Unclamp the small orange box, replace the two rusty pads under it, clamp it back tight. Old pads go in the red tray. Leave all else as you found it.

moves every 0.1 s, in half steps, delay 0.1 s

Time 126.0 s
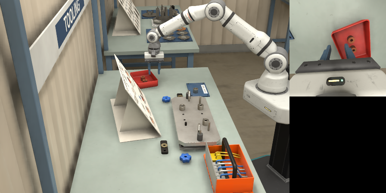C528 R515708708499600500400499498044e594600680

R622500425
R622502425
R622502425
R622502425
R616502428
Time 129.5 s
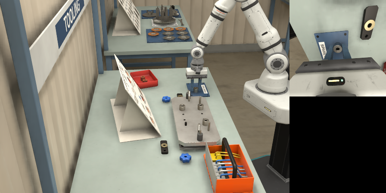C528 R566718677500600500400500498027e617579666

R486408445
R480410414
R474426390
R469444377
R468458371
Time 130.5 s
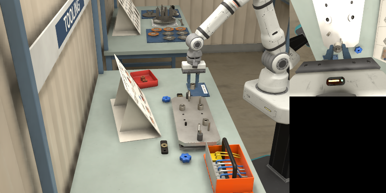C528 R553691624500600501400500498027e624576643

R464498363
R464504363
R466516365
R466530367
R472548388
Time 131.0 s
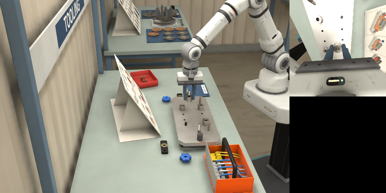C528 R545691591500600501400500498027e614585627

R478560418
R487558455
R494542479
R498524494
R500510500
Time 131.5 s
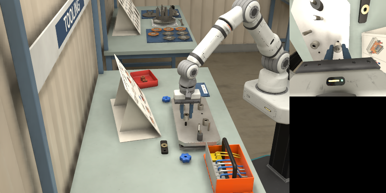C528 R541703576500600500400500498027e607593618

hold
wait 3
R500500500
R500504500
R498508500
R500510500
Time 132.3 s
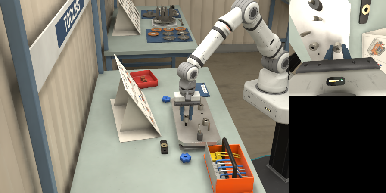C528 R541705576500600500400500498027e606594618

R500510500
R502510500
R500510500
R500510500
R500510500
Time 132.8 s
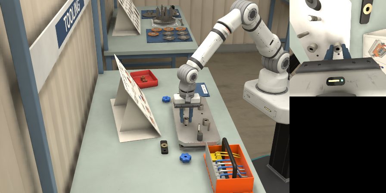C528 R541708576500600500400500498027e605595617

R500510500
R500510500
R500508500
hold
hold
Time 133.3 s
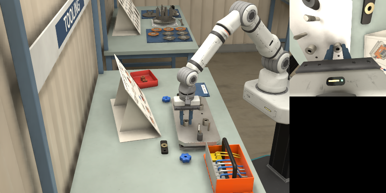C528 R541710576500600500400500498027e604596617

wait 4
R500502502500502500517
hold
R500502500500500500500
hold
hold
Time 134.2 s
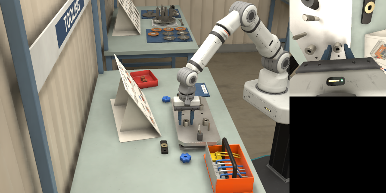C528 R541710576500600500400500498044e604596617

hold
R500492502
R500476502
R504454494
R509434483
R519428457
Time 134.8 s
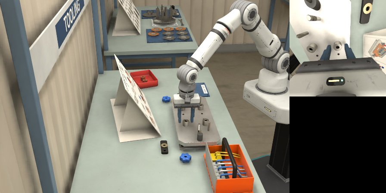C528 R541704575500600500400500498044e607593618

R534432424
R546450395
R553466380
R553480378
R555486378
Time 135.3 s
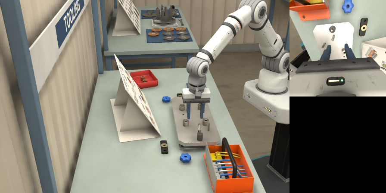C528 R551691553500600500400500498044e614594608

R555492378
R555494376
R553496378
R553496378
R550496389
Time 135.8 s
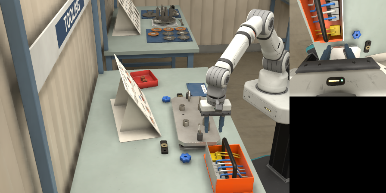C528 R565689522500600501400500498044e618604592

R543498407
R531498434
R517498459
R509498481
R503500492
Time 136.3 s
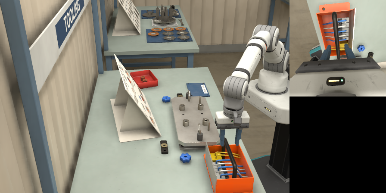C528 R573689504500600501400500498044e620614582

hold
hold
hold
hold
R500512500
R500528500
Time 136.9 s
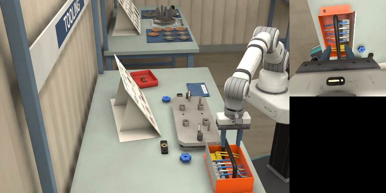C528 R574689503500600500400500498044e620614582

R500548500
R500554498
R500544498
R500524500
R500508500498502500500
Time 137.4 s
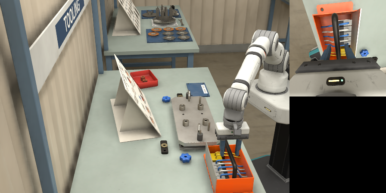C528 R573700503500600500400500498044e619617581

hold
R500500500
hold
hold
R500500500500500500460
R500500500500500500460
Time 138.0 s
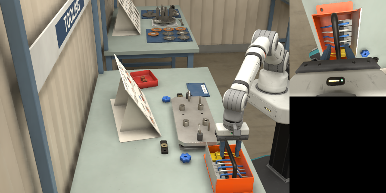C528 R573700503500600500400500499044e619617581

R500500500500500500460
R500500500500500500465
hold
hold
hold
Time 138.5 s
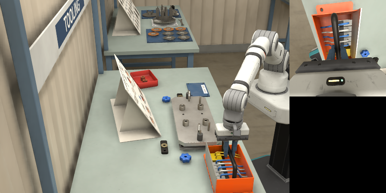C528 R573700503500600500400500499016e619617581

hold
R500496502
R500492502
R494486502
R486480501
R480474500
R480468500500500502500
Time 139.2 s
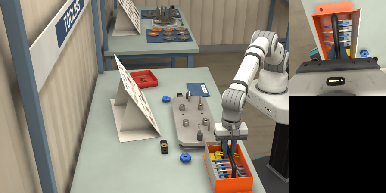C528 R571699503501600500400501499015e618618581

R488458501
R496442502
R502422504
R501394508
R499382516
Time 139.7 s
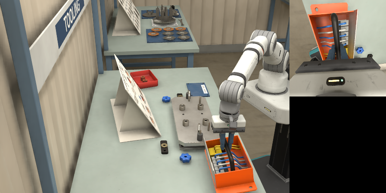C528 R570687503500600501400500499016e618616582

R494374530
R492392548
R487410565
R484438585
R478460601
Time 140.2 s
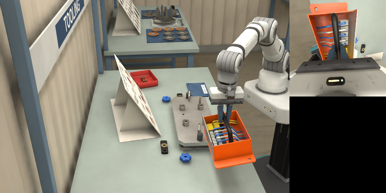C528 R566665515500600500400500499016e620602593

R475478612
R475482616
R475484616
R475484616500498500500
R475486616
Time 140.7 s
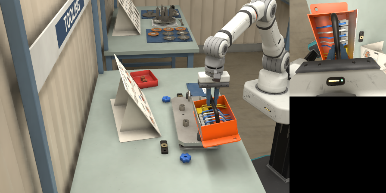C528 R560664543500600499400500498016e622587611

R475486616
R477488617
R477490617
R475492614
R475494612
